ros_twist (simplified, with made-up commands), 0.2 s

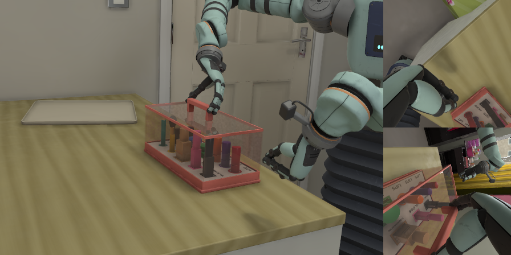R 434 -316 951, 50 -13 -85, 24 97 -1, 81, tips 9 -14 101, 17 94 101, 2 94 103. L 538 -35 917, -18 -95 -25, -2 -25 97, 0, tips 10 -33 104, 18 -38 104, 3 -42 105. Base. Camera 1196 425 1195, -68 -68 -27, -72 70 4

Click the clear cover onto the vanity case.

right_twist: {linear: {x: 0.000, y: 0.000, z: 0.000}, angular: {x: 0.00, y: 0.00, z: 0.00}}
right_gripper: {position: 0.081}
right_thumb: {thumb_x: 0.000, thumb_y: 0.000, thumb_z: 0.000}
right_index: {index_x: 0.000, index_y: 0.000, index_z: 0.000}
right_middle: {middle_x: 0.000, middle_y: 0.000, middle_z: 0.000}
left_twist: {linear: {x: 0.000, y: 0.000, z: 0.000}, angular: {x: 0.00, y: 0.00, z: 0.00}}
left_gripper: {position: 0.000}
left_thumb: {thumb_x: 0.000, thumb_y: 0.000, thumb_z: 0.000}
left_index: {index_x: 0.000, index_y: 0.000, index_z: 0.000}
left_middle: {middle_x: 0.000, middle_y: 0.000, middle_z: 0.000}
cmd_vel: {linear: {x: 0.000, y: 0.000}, angular: {z: 0.00}}
